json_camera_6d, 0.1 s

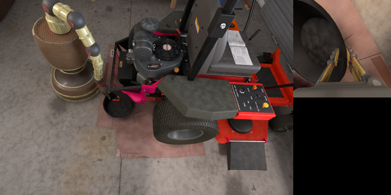R -422 5 1884, 19 66 73, -82 -31 49, 23. Camera 1727, 11 -50 -86
{"arm": {"position": [-0.422, 0.005, 1.884], "rotation": [-0.544, 0.690, -0.478, -0.817, -0.306, 0.488], "gripper": 0.023}}

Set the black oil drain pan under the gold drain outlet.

{"arm": {"position": [-0.425, 0.005, 1.886], "rotation": [-0.544, 0.690, -0.477, -0.817, -0.308, 0.487], "gripper": 0.040}}
